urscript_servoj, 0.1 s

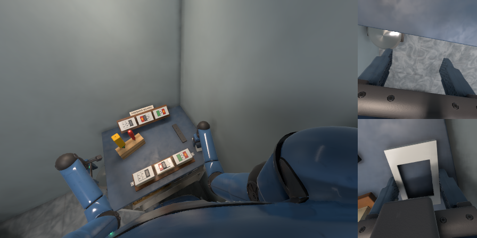R joints 11 7 90 0 -97 -9, 474 -293 16, 0 0 -100, -3 -100 0, 70. L joints 28 7 105 0 -112 71, 421 400 97, 0 0 -100, -99 -17 0, 82. Torso joints 750. Base. Camera 103 -22 850, 60 -18 -78, -28 -96 0
servoj([0.1912, 0.1226, 1.5683, -0.0028, -1.6868, -0.1616]) # right
rq_move(65) # right
servoj([0.4940, 0.1177, 1.8286, -0.0029, -1.9484, 1.2447]) # left
rq_move(33) # left
set_torso([0.750])
set_base([0.000, 0.000, 0.0000])

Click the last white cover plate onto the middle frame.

servoj([0.1783, 0.1195, 1.6613, -0.0031, -1.7755, -0.1492]) # right
rq_move(89) # right
